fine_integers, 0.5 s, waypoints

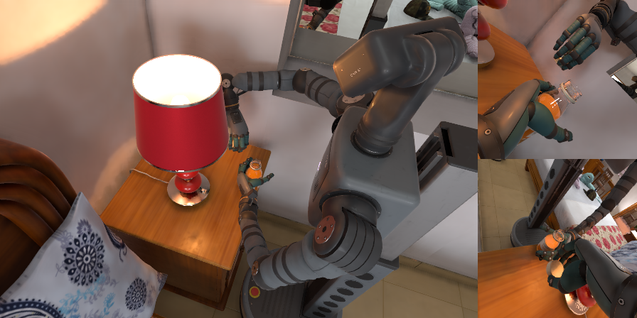R 381 -258 154, 4 -4 -100, -70 71 -6, 33, tips 16 23 124, 21 71 125, 4 72 125, -12 66 122, -28 68 110. L 282 -231 81, -38 -92 -5, -92 38 0, 84, tips 15 5 124, 21 -95 126, 4 -91 126, -12 -91 122, -27 -101 104. Camera 205 457 929, 15 -63 -76, -95 -31 7
38105,-25832,15361,-11741,28859,-798,3294,1558,2341,12393,2146,7084,12538,415,7184,12543,-1246,6631,12197,-2793,6829,10954,28190,-23105,8132,9442,-14138,8956,8356,1481,539,12391,2134,-9545,12562,364,-9088,12552,-1228,-9118,12202,-2709,-10097,10408

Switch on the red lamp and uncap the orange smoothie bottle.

42076,-24698,6567,-8850,29937,-972,1834,1661,4166,11896,2084,5907,12244,385,6401,12331,-1249,6707,12202,-2785,6815,10952,28187,-23114,8130,9431,-14134,8959,8841,1481,539,12491,2151,-9852,12529,367,-9825,12522,-1226,-9872,12189,-2802,-10467,10176
